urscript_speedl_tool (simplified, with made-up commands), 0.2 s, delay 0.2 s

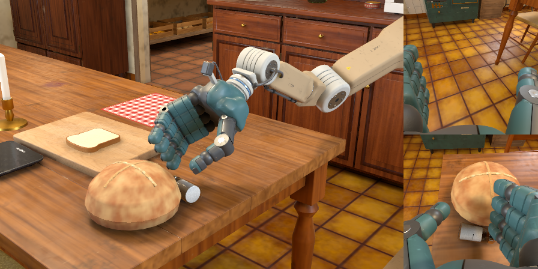R -39 412 923, -61 53 -59, -69 0 72, 69, tips 0 -49 180, 43 46 183, 14 46 183, -14 46 183, -43 46 183. L 640 620 703, -88 29 -37, -40 -7 91, 156, tips 0 97 180, 43 -93 183, 14 -93 183, -14 -93 183, -43 -93 183. Camera 1280, 0 37 93, 100 0 0

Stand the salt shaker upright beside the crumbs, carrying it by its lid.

right: speedl(in_tool([-0.009, 0.000, 0.022, 0.00, 0.00, 0.00]), a=5)
right: rq_move(141)
right: set_thumb([0.000, 0.000, 0.000])
right: set_index([0.000, 0.000, 0.000])
right: set_middle([0.000, 0.000, 0.000])
right: set_ring([0.000, 0.000, 0.000])
right: set_little([0.000, 0.000, 0.000])
left: speedl(in_tool([0.000, 0.000, 0.000, 0.00, 0.00, 0.00]), a=5)
left: rq_move(0)
left: set_thumb([0.000, 0.000, 0.000])
left: set_index([0.000, 0.000, 0.000])
left: set_middle([0.000, 0.000, 0.000])
left: set_ring([0.000, 0.000, 0.000])
left: set_little([0.000, 0.000, 0.000])
